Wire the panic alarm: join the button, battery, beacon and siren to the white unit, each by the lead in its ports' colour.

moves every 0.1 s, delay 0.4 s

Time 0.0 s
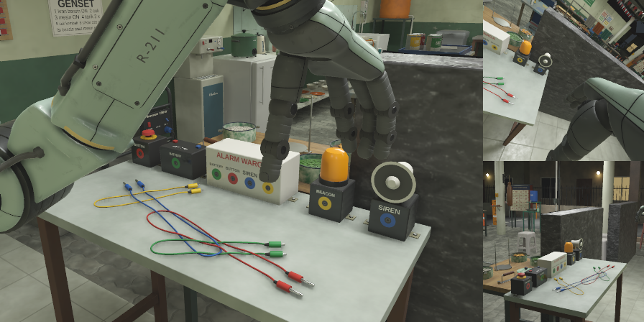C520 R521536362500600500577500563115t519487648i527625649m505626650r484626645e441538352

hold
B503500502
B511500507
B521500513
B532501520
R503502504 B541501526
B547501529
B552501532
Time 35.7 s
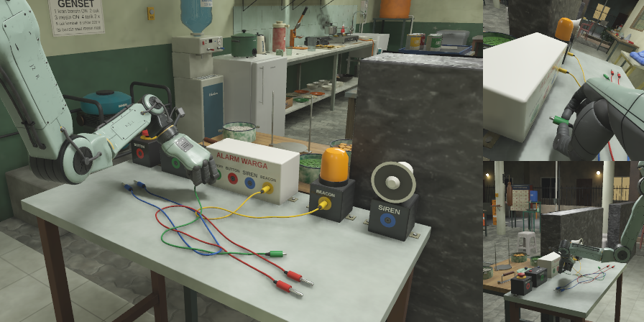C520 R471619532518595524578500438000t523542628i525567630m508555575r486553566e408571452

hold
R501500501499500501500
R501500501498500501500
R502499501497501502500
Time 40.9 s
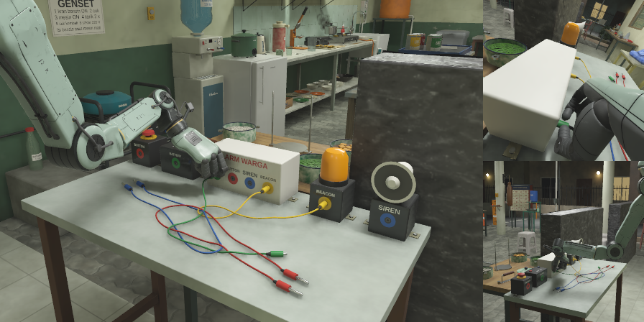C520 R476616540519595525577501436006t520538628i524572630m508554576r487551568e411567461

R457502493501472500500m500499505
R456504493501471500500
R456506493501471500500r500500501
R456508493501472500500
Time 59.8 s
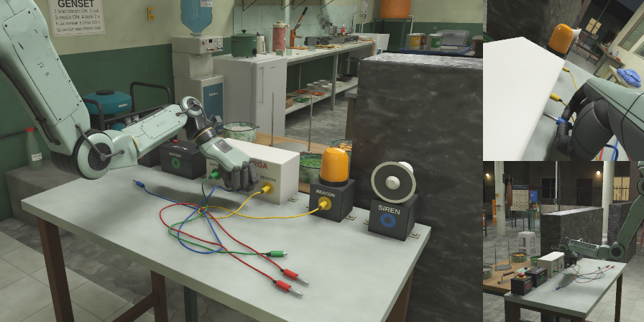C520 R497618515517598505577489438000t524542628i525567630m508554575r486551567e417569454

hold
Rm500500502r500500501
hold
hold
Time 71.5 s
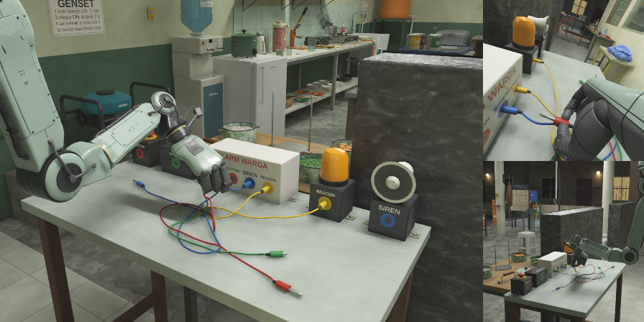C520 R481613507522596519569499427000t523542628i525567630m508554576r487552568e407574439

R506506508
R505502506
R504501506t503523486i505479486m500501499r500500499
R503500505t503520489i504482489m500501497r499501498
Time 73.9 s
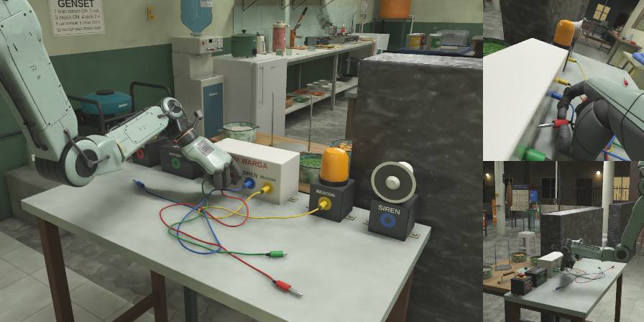C520 R485619526519595525579500438000t520542629i533564630m508555575r486551567e411571450

hold
hold
R496496495
R491491489
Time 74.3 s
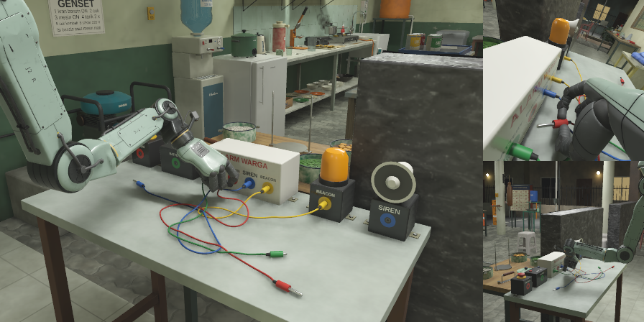C520 R482619522519595525579500438000t520542629i533564630m508555575r486551567e409572446

R487489486
R484489489t505515492i495489493
R478494499
R474499510500500499500t505518490i495487492
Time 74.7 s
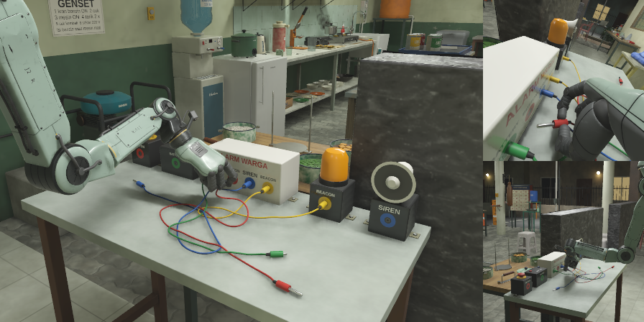C520 R481618520519595525579500438000t520542629i533564630m508555575r486551567e408573445

R472503516t506521488i495485490
R471504518501500500500t506520488i497483489
R472503518t505516491i503484489m500500499r500501499
R473503517t503515492i503485490
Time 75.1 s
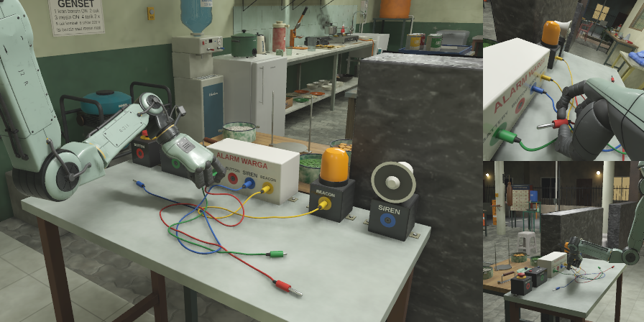C520 R473614518520595525579500438000t520542629i533564630m508555575r486551567e405574440

R475503516501500500500t503516491i504484489
R478505514t502516492
R485508510t502514493i503486491
R491510506t501514493m500500501r500500501
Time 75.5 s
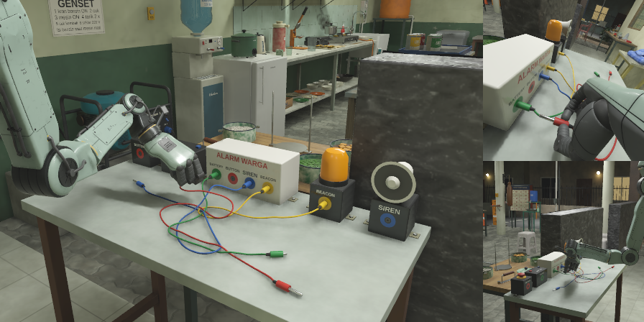C520 R460616525521594526578500438000t521541629i525566631m508555575r486552567e403574442

R496511502
R499511500
R499512500
R499512500t501513494
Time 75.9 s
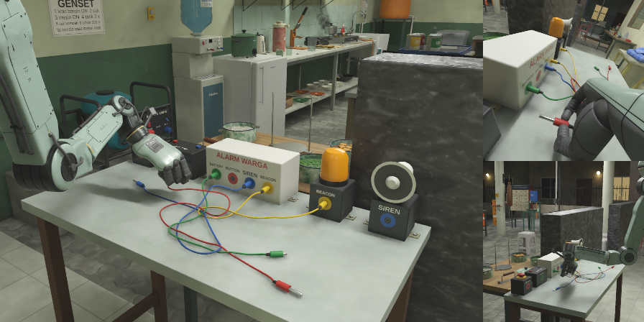C520 R451619530521594526578500438000t521541629i525566631m508555575r486552566e401573446

R500512500
R500510500
R500506500
Rt500513494i503485490
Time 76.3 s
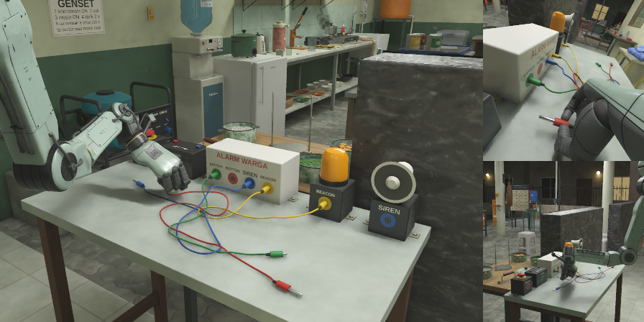C520 R450624531521594527578500438000t521541629i525566631m508555575r486552567e401573446

hold
hold
hold
hold
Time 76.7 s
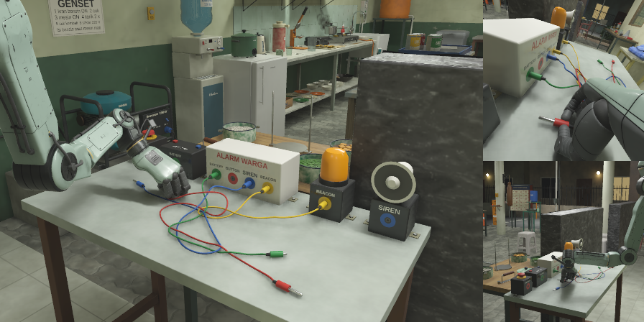C520 R450628531521594527578500438000t520541629i525566631m508555575r486552567e401573446

hold
R500501500t501507497i500493496
R500503500t501500500i500499500
Rt500499500i500501500
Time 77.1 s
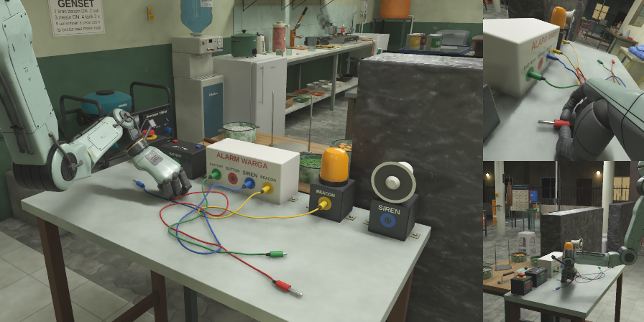C520 R450628531521594527578500438000t518541629i526566631m508555575r486552567e401573446

R500501500
R500502500t500499500i500501500
Rt500498500
R500502500t500494500i500505499m500500501r500500501
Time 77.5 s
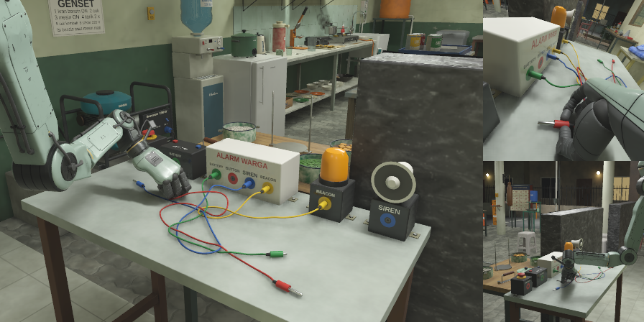C520 R450628531521594527578500438002t518540629i526566631m508555575r486552567e401573446

R500503500t503491502i499511499m500499506r500498505
Rt504492501i498510499m500498509r500497508
Rt505494501i498504500m500498509r500497508
Rm499500507r500499506
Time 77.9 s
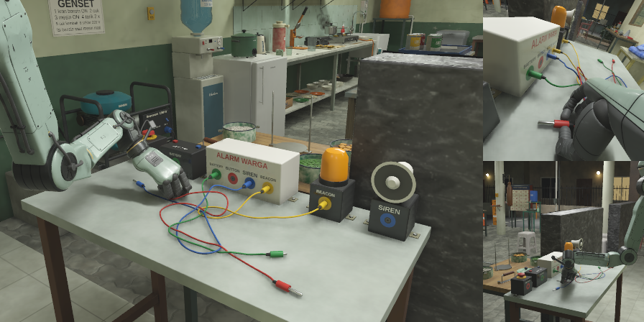C520 R450628531521594527578500438003t518539628i526568631m508555575r486552567e401573446

Rm499500505r500499504
R501500500i499501500r500499503
R500493500t499501500i499499500
R500484500500499499500t500509497i501491496m500500498r500500499
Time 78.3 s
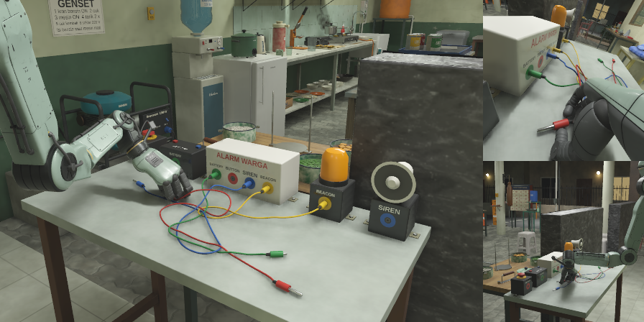C520 R450629531521594527578500438014t523532628i524578630m508552585r486549576e401573446

R500476499500496499500t501516494i503485493m501500496r500500496
R500474497500493500500t499501501i499503501m500500501r500500501
R499482493500486500500r500500502
R498494490500480500500
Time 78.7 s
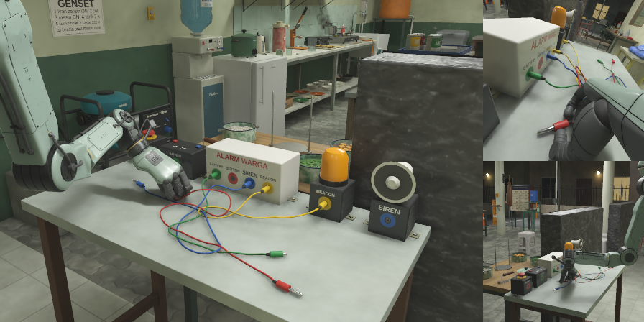C520 R450627531521594527579500438014t523532628i523577630m507552589r486548579e401573446

R498500489500477500500
R498501489501476500500i500501500
R498500490501478500500
R498500491501482500500
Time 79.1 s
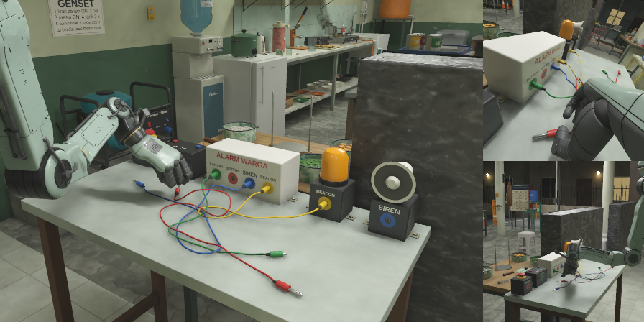C520 R450618529516594530588500452009t522536628i524576630m508552589r486548579e400574440

R499501493500486499500
R499501496500490499500
R500500498501495500500
R500500499
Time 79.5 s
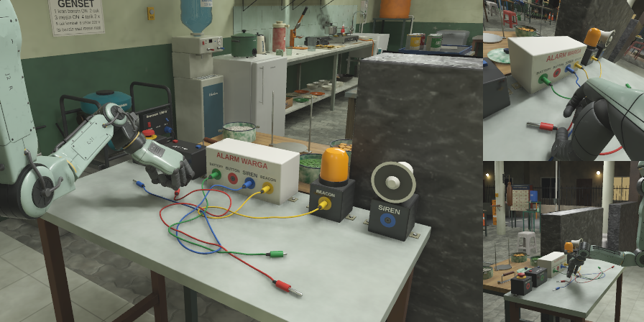C520 R449618524505594533599500485012t522534629i523578630m508552589r486548580e398576424

R500500500500500500500
hold
R500501501t500502500i500498500
R502505507t500503499i500498499
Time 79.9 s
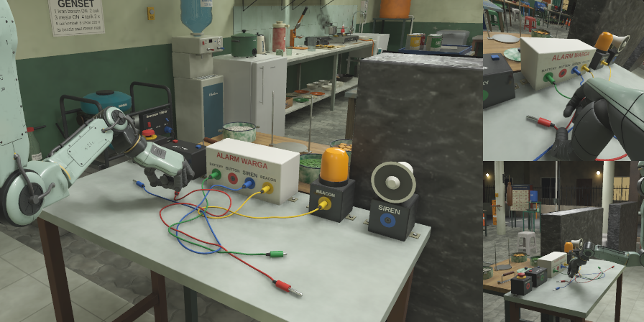C520 R448618523501594534600500498012t522534629i523578630m508552589r486548580e397576417

R505509513t500501500i500499500
R506512514t500502499i500497499
R505514513500499500500t501506498i501494498m500500497r500500497
R503513510t500499500i500500501m500500501r501500500
R501512506t500498501m500500501r500500501
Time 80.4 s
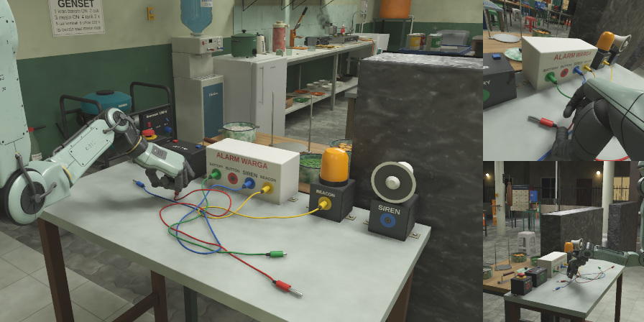C520 R449620525501594534600500498009t522536628i523577630m508552589r486548580e397576418

R500511504
R500510502i500501500
R500506501
hold
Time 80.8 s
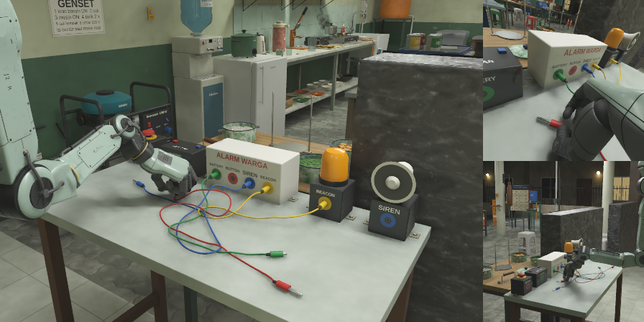C520 R451626530500594534600500498006t522538628i524574630m508552589r487548579e398576423

hold
R500502500t500503501i500497500
Rt500504500i500495500
R500503500
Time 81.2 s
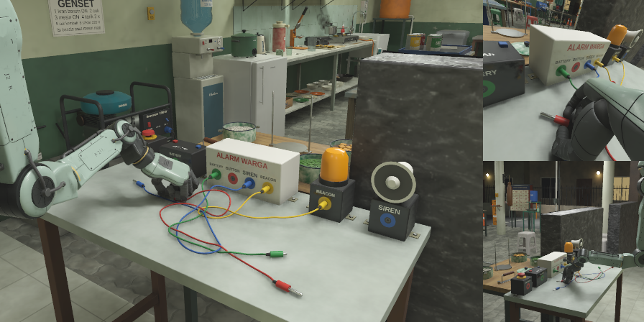C520 R450629531501594534600500498008t522537628i524576631m508552589r486548580e399576424

Ri501495500
Ri501495500
Rt499502501
Rt500504499i501495498r500500499
R500501499t502515493i503485491m500500497r500500497
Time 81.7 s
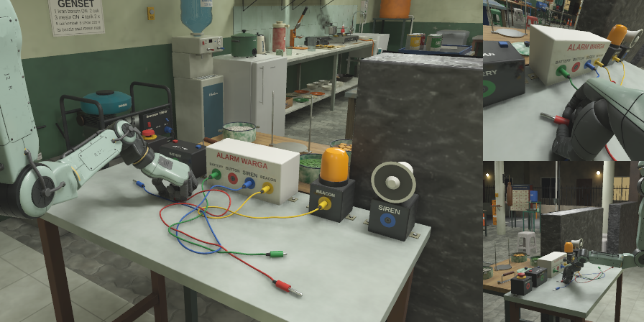C520 R450629531501594534600500498003t523540628i524572630m508552589r486548580e399576425

R500492499t503525486i505476484m500500496r500500496
R502481499500501500500t503528483i503475482r500500496
R507472496500505500500t504525486i501479486m500500496r500500497
R513469490499510500500t504521489i503481489m500500496r500500497
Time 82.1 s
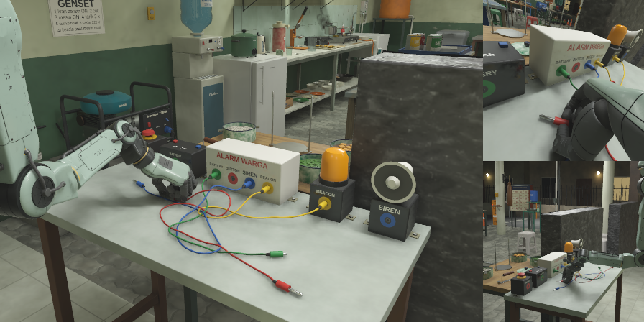C520 R450629531501594534600500498001t523541628i525569631m508552589r486548580e399576425

R523478483498518500500t503516492i502485492r500501497
R533489477498524501500t503517491i503484491m500500496r500501497
R537493475498527501500t504520489i503481488r500501497
R537495475497528501500t504523486i502479486m501500496r500501497
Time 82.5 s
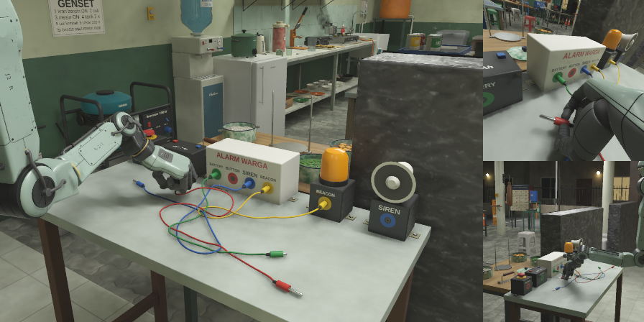C520 R452621530502594534600500495000t521542628i525567630m508552585r486548575e399576425

R534499481497525500500t505526484i504477484m501500497r500501497
R529504489498519500500t506528482i505475481m500501497
R520509500498511500500r500501498
R513513508t505527483i505475482m500502499r500502499
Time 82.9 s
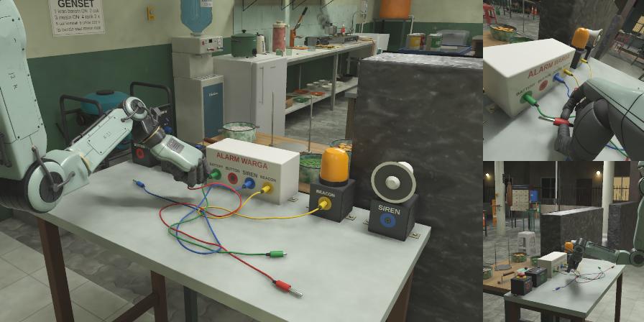C520 R465615521511595530593501463000t521542629i526567630m508552580r486549571e401575431

R507510509t505525486i505477485m500501499
R505504507t504521489i504480488m500501499r500501499
R504501507t504520490i504481489
R504500506t503516492i503485491m500500499
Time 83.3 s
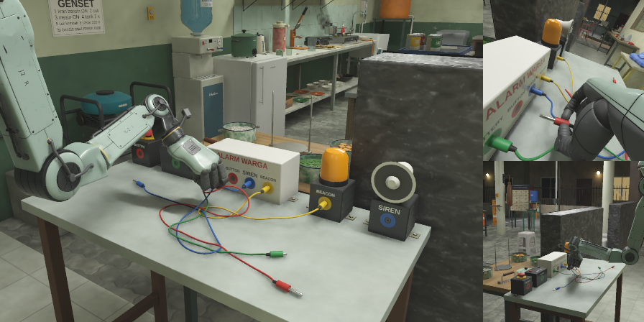C520 R478616516518596523579500438000t521542628i525567630m508553576r486551568e406574441

Rt503515492i503486492
R501500501
Rm500500501r500500501
R500500500
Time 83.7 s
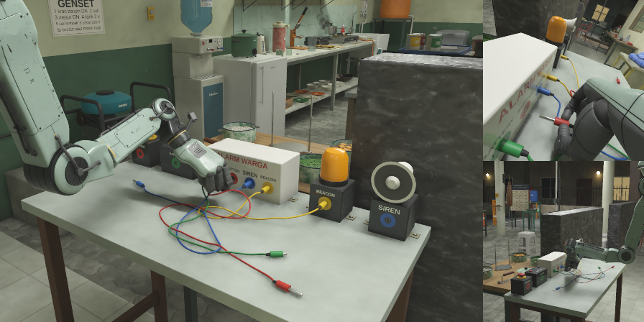C520 R481619520518596522578500438000t521542629i525567631m508555575r486552567e408573445

hold
R501500501501500499500
R501500502502500499500
R501500503502501499500
